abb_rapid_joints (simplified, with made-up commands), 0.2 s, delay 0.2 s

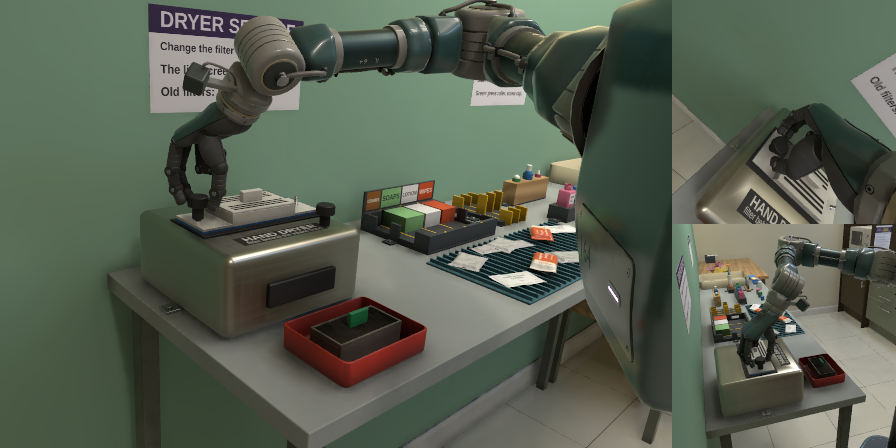R joints 118 71 -121 114 -119 68 -110, 536 -327 158, -1 -1 -100, 93 -36 0, 37, tips 15 21 124, 24 73 126, 6 73 125, -10 40 66, -22 39 59. Torso joints 705. Base. Camera 215 378 372, 17 -94 -30, -98 -20 8
MoveAbsJ [117.8,71.5,-121.0,113.6,-119.0,67.6,-110.2], v10, fine, tool0;
g_MoveTo 37.5;
Set_thumb [15.2,20.8,124.3];
Set_index [24.1,73.2,125.6];
Set_middle [6.1,73.2,125.5];
Set_ring [-9.7,40.1,66.3];
Set_little [-21.5,39.4,59.4];
Set_torso [705.4];
Set_base [0.0,0.0,0.0];

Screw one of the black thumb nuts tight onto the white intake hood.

MoveAbsJ [117.6,75.5,-119.9,111.7,-112.4,57.8,-131.5], v80, fine, tool0;
g_MoveTo 37.4;
Set_thumb [14.7,20.2,124.3];
Set_index [24.0,73.3,125.6];
Set_middle [6.2,73.2,125.5];
Set_ring [-9.7,40.1,66.4];
Set_little [-21.3,39.4,58.6];
